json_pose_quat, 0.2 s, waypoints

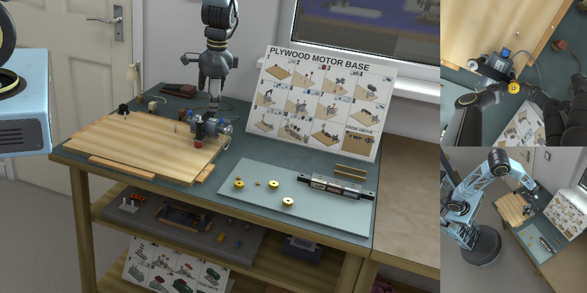R 622 338 116, 2 5 -100, 26 96 5, 18, tips 0 -22 175, 30 113 165, 0 20 178, -30 113 166. Base. Camera 206 -774 615, 33 81 -48, 94 -33 8
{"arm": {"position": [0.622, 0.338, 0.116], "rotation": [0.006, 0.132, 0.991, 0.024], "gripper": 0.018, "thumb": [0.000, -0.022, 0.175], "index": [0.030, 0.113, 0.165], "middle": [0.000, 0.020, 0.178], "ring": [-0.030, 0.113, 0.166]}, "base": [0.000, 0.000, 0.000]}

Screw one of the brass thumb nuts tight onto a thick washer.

{"arm": {"position": [0.621, 0.340, 0.115], "rotation": [0.011, 0.275, 0.961, 0.024], "gripper": 0.004, "thumb": [0.000, 0.006, 0.162], "index": [0.030, 0.105, 0.170], "middle": [0.000, -0.023, 0.153], "ring": [-0.030, 0.105, 0.171]}}
